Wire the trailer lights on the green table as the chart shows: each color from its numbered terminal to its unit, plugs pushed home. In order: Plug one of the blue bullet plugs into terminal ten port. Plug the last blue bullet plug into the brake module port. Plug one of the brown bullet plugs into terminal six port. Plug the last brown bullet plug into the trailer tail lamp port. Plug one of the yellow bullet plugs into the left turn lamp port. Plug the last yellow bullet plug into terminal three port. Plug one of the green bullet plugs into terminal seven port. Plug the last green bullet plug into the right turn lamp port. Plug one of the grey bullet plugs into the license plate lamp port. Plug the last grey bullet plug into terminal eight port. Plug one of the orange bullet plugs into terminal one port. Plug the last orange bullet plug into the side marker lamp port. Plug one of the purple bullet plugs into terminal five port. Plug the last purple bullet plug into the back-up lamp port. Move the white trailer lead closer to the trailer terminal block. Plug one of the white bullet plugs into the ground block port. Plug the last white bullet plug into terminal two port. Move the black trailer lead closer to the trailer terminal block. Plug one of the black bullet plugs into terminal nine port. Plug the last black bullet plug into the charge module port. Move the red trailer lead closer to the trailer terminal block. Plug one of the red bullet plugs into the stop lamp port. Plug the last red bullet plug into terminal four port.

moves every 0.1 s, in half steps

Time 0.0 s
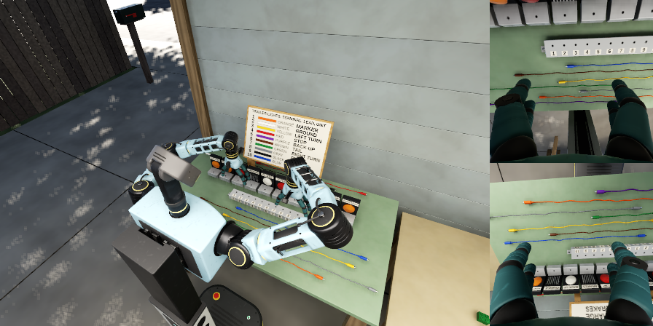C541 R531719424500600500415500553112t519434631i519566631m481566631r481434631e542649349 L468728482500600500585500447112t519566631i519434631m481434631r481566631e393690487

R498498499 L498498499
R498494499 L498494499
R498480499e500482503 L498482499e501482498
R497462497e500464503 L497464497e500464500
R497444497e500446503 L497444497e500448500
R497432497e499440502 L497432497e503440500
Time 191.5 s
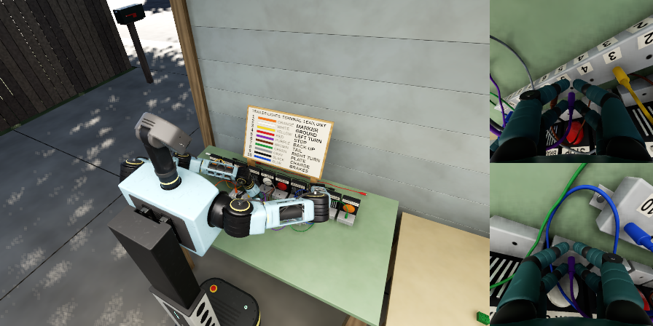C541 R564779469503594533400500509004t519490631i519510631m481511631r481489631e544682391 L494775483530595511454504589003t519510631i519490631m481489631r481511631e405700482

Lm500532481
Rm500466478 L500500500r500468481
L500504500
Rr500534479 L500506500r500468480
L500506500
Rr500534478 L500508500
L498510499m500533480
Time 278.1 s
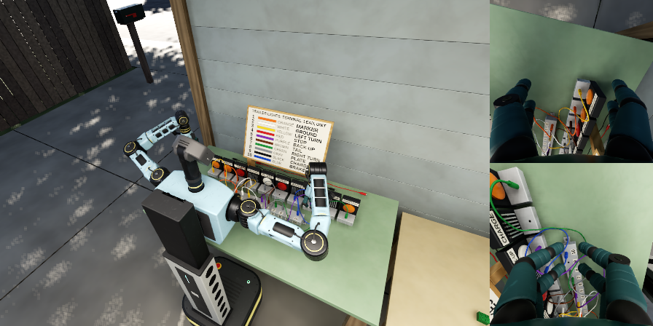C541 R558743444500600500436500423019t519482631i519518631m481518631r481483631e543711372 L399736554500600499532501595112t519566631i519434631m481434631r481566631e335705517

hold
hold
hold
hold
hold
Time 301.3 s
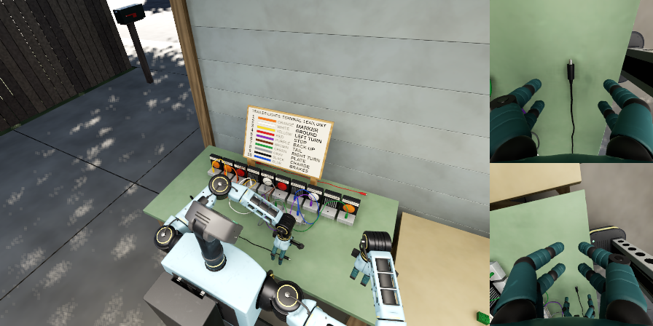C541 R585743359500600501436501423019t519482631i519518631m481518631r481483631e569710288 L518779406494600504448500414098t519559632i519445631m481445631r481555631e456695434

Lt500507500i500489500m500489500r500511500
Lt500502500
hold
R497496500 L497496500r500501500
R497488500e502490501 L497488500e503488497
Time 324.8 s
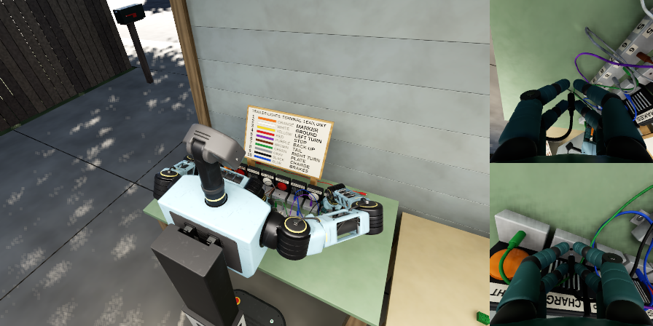C541 R584774458505595531400502509004t519490631i519510631m481511631r481489631e581680376 L508755438532595501508497600004t519510631i519490631m481489631r481511631e421696469

hold
hold
hold
R498500499m500468480r500531482
R498502496 Lm500532480r500469481
R498504496r500531481
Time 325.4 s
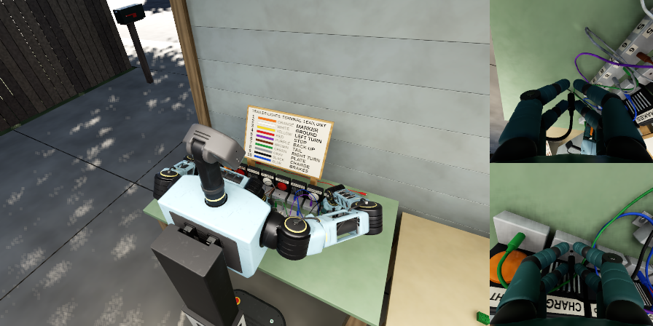C541 R584775457505595531400502509004t519490631i519510631m481511631r481489631e581680376 L508755438532595500508497600004t519510631i519490631m481489631r481511631e421696469

R497506497
R498508499
R498510499
R497512497m500467479r500532481
R497510497 Lm500533479r500468480
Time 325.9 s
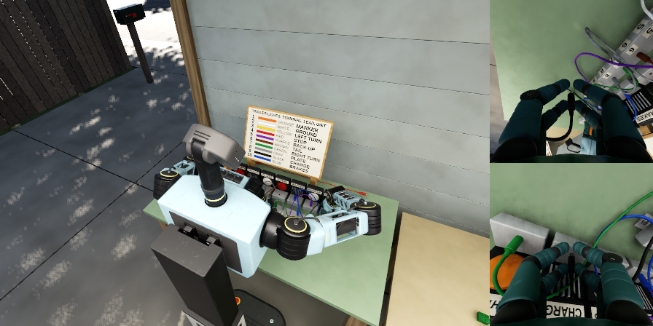C541 R584777457505595532400502509004t519490631i519510631m481511631r481489631e581681377 L508755438532595500508497600004t519510631i519490631m481489631r481511631e421696469

R497508497r500532480
R498506499
hold
hold
hold
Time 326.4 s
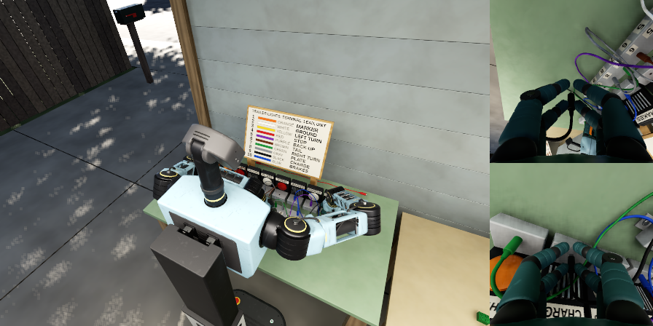C541 R584777458505595532400502509004t519490631i519510631m481511631r481489631e580681377 L508755438532595500508497600004t519510631i519490631m481489631r481511631e421696469

R500506497r500533480 Lm500534478r500467479
R500510497m500467478
R500512497m500466478
R498514496r500533479
R498516496
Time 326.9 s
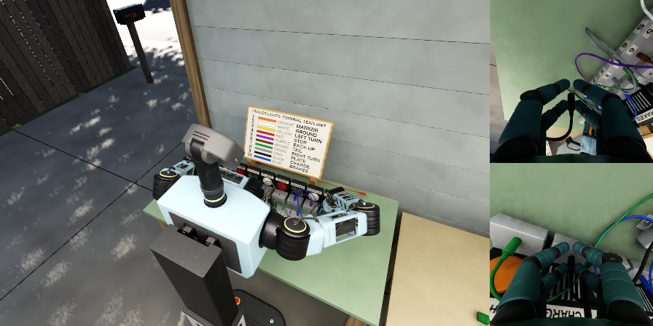C541 R584778457505594532400502509004t519490631i519510631m481511631r481489631e580682377 L508755438532595501508497600004t519510631i519490631m481489631r481511631e421696469

R498516496
R500518497r500534479
Rm500466478 Lm500535477r500466478
hold
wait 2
R498502496t500505500i500494500m500489496r500511496
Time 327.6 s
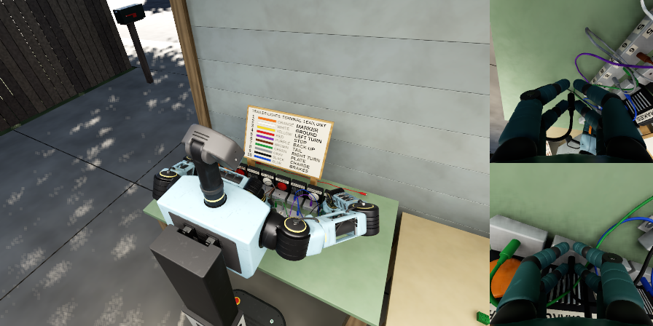C541 R584779457505594533400502509004t519490631i519510631m481511631r481489631e580683377 L508755438532595501508497600004t519510631i519490631m481489631r481511631e421696469

R498496496m500497499r500503499
Rt500505500m500499500r500502500 Lm500535476r500465477
R498496499t500500499i500499499m500497499r500504499
Rt500497499i500502499m500498499r500502499
Rt500493500i500507499m500502499r500498499
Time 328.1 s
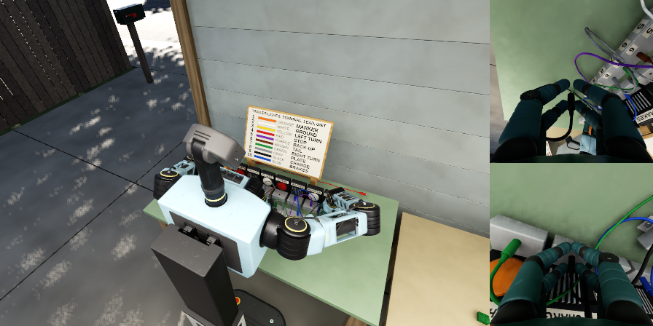C541 R584779457505595532400502509000t519492631i519507632m481513632r481487632e580682377 L508755438532595500508497600004t519510631i519490631m481489631r481511631e421696469

Rt500491500i500510500m500504499r500495499
Rt500492500i500509500m500505499 Lm500536476
Lr500465476
Rm500502500
Lr500464476
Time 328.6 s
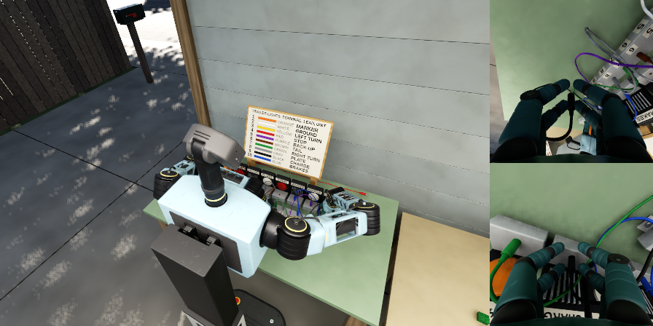C541 R584779457505595531400502509018t519482631i519517631m481518631r481483631e580682377 L508755438532595500508497600004t519510631i519490631m481489631r481511631e421696469

R498494496 L498496499
R496476492 L503480505500496500500
R497452487e514468486 L513466513500488500500
R497422482 L529466531500476500500
R496400476 L543478545500464500500
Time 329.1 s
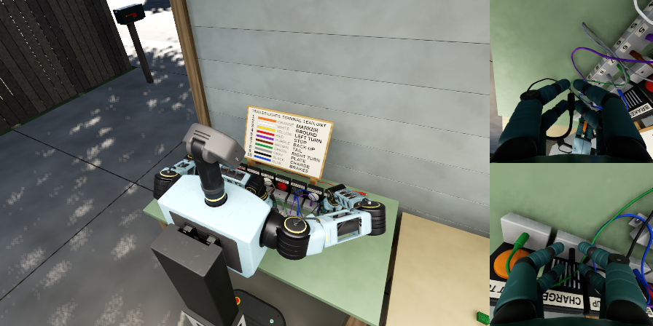C541 R584770455505595532400502509019t519482631i519517631m481518631r481482631e582678374 L511751441531595503500497600004t519510631i519490631m481489631r481511631e423695470

R492388468500498500500 L556492558500454500500
R490388461497494500500 L560500562501450498500
R480400445494486501500 L564506565501450498500
R471416428492476501500 L564514565501450498500
R463434416489466501500 L561538565501456498500
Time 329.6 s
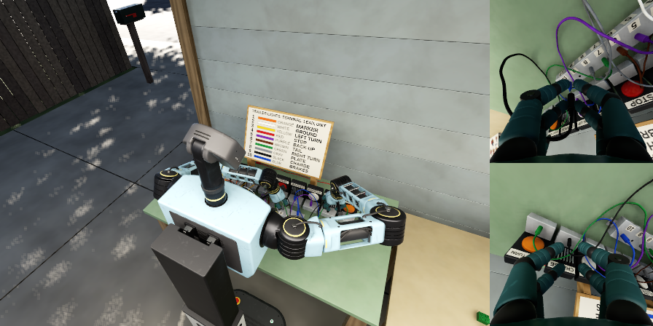C541 R581750445503595530400503501019t519482631i519517631m481518631r481482631e587668360 L524752454528595513466497594004t519510631i519490631m481489631r481511631e433696467

R459448408486462501500 L555564560501462498500
R459460410486462501500 L539588547501476498500
R462466417487466503500 L522598533
R466474434490472502500 L507592516
R474480450492478501500 L499574507
